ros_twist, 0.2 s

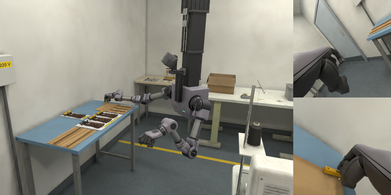R 467 -922 17, 28 -41 -87, 48 -72 50, 0, tips 21 44 80, 20 47 125, 5 44 74, -11 40 66, -27 38 59. L 549 301 72, 47 0 -88, -88 0 -47, 23, tips 15 -20 108, 23 -72 109, 5 -44 74, -11 -40 66, -27 -37 60. Base. Camera 1096 1469 773, -41 -87 -28, -90 43 1

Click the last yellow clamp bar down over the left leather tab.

right_twist: {linear: {x: -0.005, y: 0.010, z: -0.019}, angular: {x: 0.02, y: 0.01, z: -0.02}}
right_gripper: {position: 0.000}
right_thumb: {thumb_x: 0.000, thumb_y: 0.000, thumb_z: 0.000}
right_index: {index_x: 0.000, index_y: 0.000, index_z: 0.000}
right_middle: {middle_x: 0.000, middle_y: 0.000, middle_z: 0.000}
right_ring: {ring_x: 0.000, ring_y: 0.000, ring_z: 0.000}
right_little: {little_x: 0.000, little_y: 0.000, little_z: 0.000}
left_twist: {linear: {x: 0.000, y: 0.000, z: 0.000}, angular: {x: 0.00, y: 0.00, z: 0.00}}
left_gripper: {position: 0.023}
left_thumb: {thumb_x: 0.000, thumb_y: 0.000, thumb_z: 0.000}
left_index: {index_x: 0.000, index_y: 0.000, index_z: 0.000}
left_middle: {middle_x: 0.000, middle_y: 0.000, middle_z: 0.000}
left_ring: {ring_x: 0.000, ring_y: 0.000, ring_z: 0.000}
left_little: {little_x: 0.000, little_y: 0.000, little_z: 0.000}
cmd_vel: {linear: {x: 0.000, y: 0.000}, angular: {z: 0.00}}
